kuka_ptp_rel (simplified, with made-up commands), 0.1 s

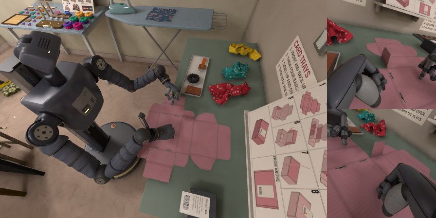R joints 42 13 -34 103 40 -80 21, 556 17 815, -2 31 -95, 85 51 15, 0, tips 21 44 80, 17 49 125, 6 44 74, -10 40 66, -22 39 60. L joints 18 22 8 113 61 -79 32, 543 194 844, 7 -79 -61, -100 -4 -7, 0, tips 21 -44 80, 17 -46 124, 6 -43 74, -10 -40 66, -22 -39 60. Torso joints 533. Base. Camera 678 -343 1605, -19 53 -83, 96 26 -6

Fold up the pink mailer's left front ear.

R: SET_index({index_x 0.4, index_y -1.1, index_z 0.1})
L: PTP_REL {A1 -5.24, A2 -1.22, A3 4.29, A4 3.08, A5 3.79, A6 1.14, A7 -3.49}
